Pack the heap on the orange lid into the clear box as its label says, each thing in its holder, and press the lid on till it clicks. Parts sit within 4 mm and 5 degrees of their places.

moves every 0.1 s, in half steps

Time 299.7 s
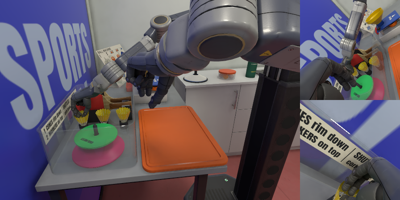C524 R423586410479597507403478506004t515538624i524556625m506556626r490540566l478539559e511507455 L497538338476593528539536415024t515472625i523434626m506433625r490460566l479461560e590520299

R501496513
R499494518
R500484515
R502470507e495474511
R503460503
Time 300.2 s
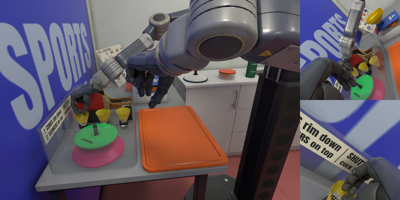C524 R422582412479597507403478506004t515538624i524556625m506556626r490540566l478539559e510503458 L497538338476593528539536415024t515472625i523434626m506433625r490460566l479461560e590520299

R504458501
R503474503
hold
R503498503
hold
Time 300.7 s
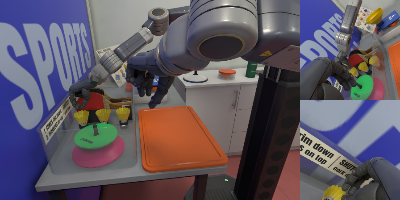C524 R423577412479598507403479506004t515538624i524556625m506556626r490540566l478539559e509499460 L497538338476593528539536415024t515472625i523434626m506433625r490460566l479461560e590520299

R503492505499500498500t500496500i500504500m500505499
R508464523501498484500t500487500i500513500m500513499
R515432544503496468500t500483500i500517500m500518500
R520420554502494457500
R526424553497492453500t500493500
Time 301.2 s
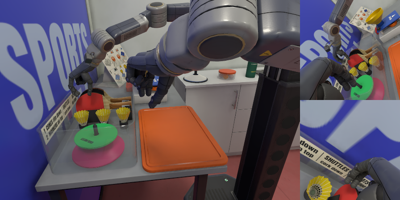C524 R426563421504600508400504503038t515521624i524573625m506574625r490540566l478539559e507492469 L497538338476593528539536415024t515472625i523434626m506433625r490460566l479461560e590520299

R531426552492488454500e498468535
R533426553491486460500
R536426554490486468500
R537434552493488475500
R524458534496494486500
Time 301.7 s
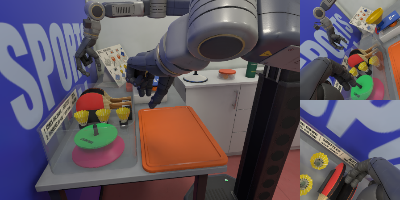C524 R436544434533594503406533490040t515519624i524574625m506575625r490540566l478539559e508484481 L497538338476593528539536415024t515472625i523434626m506433625r490460566l479461560e590519299

R511486512
R504498501501500498500
hold
hold
R546494486489516495500e509488534 L514530496488484490500t500503500i500497500m500497500
